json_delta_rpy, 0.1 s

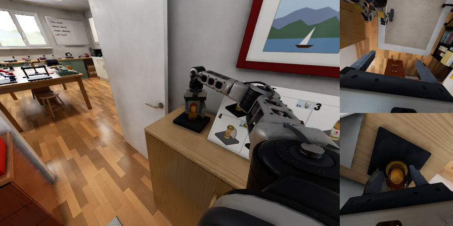R 419 -582 76, 1 0 -100, 70 72 0, 68. L 225 336 408, 0 0 -100, 0 100 0, 110. Base. Head -46 30. Camera 103 -65 403, 60 -62 -50, -72 -70 0

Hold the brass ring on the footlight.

{"right": {"rotation": {"roll": 0.0, "pitch": 0.0, "yaw": 7.5}}}
